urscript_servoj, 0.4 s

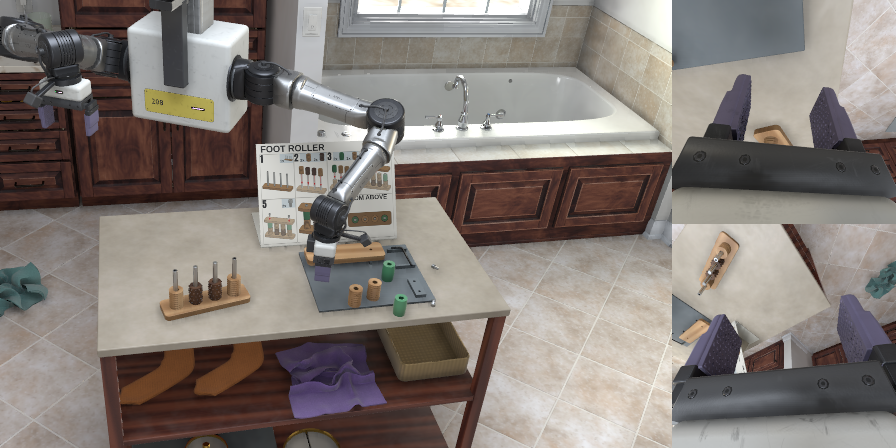R joints 115 12 -92 64 111 -103 53, 590 -49 509, 0 0 -100, 0 -100 0, 94. L joints 85 81 -108 101 85 -67 -62, 415 519 123, 0 0 -100, 99 12 0, 58. Torso joints 383. Base. Camera 1970 786 1281, -83 -13 -54, -21 97 9
servoj([2.0029, 0.2139, -1.6089, 1.1104, 1.9305, -1.8028, 0.9311]) # right
rq_move(0) # right
servoj([1.4817, 1.4182, -1.8898, 1.7689, 1.4765, -1.1735, -1.0794]) # left
rq_move(98) # left
set_torso([0.383])
set_base([0.000, 0.000, 0.0000])

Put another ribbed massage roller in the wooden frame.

servoj([2.0040, 0.2131, -1.6089, 1.1079, 1.9305, -1.8045, 0.9295]) # right
servoj([1.4325, 1.5011, -1.8767, 1.6255, 1.5327, -1.1270, -1.2602]) # left
set_base([0.000, 0.000, 0.0001])
